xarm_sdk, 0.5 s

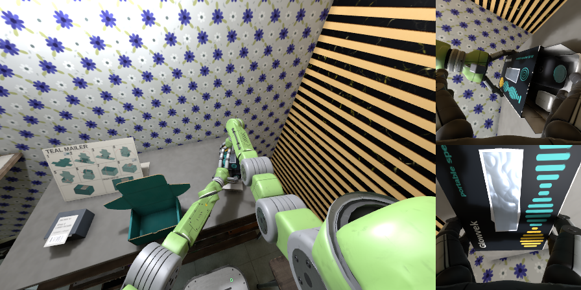R 709 -291 878, 18 -6 -98, 35 94 0, 126, tips 18 -77 143, 18 77 144, -18 76 145, -18 -77 144. L 578 -234 929, 71 -67 -22, -39 -11 -91, 126, tips 19 101 127, 18 -100 130, -18 -102 129, -18 98 133. Base. Camera 110 -22 1580, 69 -20 -70, -28 -96 0
right.set_servo_cartesian([708.6, -291.3, 878.3, 180.0, 10.8, 159.7])
right.set_gripper_position(850)
right.move_thumb(18.0, -77.4, 143.3)
right.move_index(18.4, 76.6, 143.7)
right.move_middle(-18.4, 75.8, 144.7)
right.move_ring(-18.4, -76.5, 144.3)
left.set_servo_cartesian([578.4, -233.9, 929.4, -103.8, -19.9, -128.8])
left.set_gripper_position(850)
left.move_thumb(18.9, 100.6, 127.1)
left.move_index(18.4, -100.4, 129.8)
left.move_middle(-18.4, -101.9, 128.8)
left.move_ring(-18.4, 98.1, 133.2)
base.move(0.0, 0.0, 0.0)

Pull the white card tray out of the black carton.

right.set_servo_cartesian([707.0, -292.9, 872.1, 180.0, 10.1, 160.1])
right.set_gripper_position(831)
right.move_thumb(17.6, -69.2, 146.3)
right.move_index(18.4, 57.0, 150.1)
right.move_middle(-17.4, 37.9, 152.6)
right.move_ring(-17.4, -37.6, 152.3)
left.set_servo_cartesian([538.1, -222.7, 915.9, -114.4, -18.3, -122.8])
left.move_thumb(15.8, 101.5, 127.1)
left.move_index(18.4, -101.7, 128.8)
left.move_middle(-18.4, -102.6, 128.1)
left.move_ring(-18.4, 113.0, 112.9)
base.move(-0.2, 0.0, 0.0)
